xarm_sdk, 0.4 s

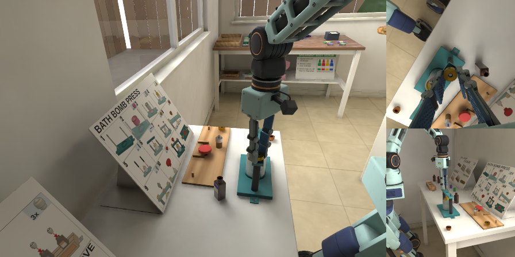R 355 -108 149, 1 0 -100, 64 76 0, 26. Base. Camera 387 431 533, 22 -83 -50, -97 -23 -5
arm.set_servo_cartesian([355.3, -107.7, 149.1, 179.8, 0.3, 139.9])
arm.set_gripper_position(162)
base.move(0.0, 0.0, 0.0)

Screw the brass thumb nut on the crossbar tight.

arm.set_servo_cartesian([355.5, -107.5, 149.1, 179.8, 0.3, 139.1])
arm.set_gripper_position(244)
base.move(-0.1, -0.1, 0.0)
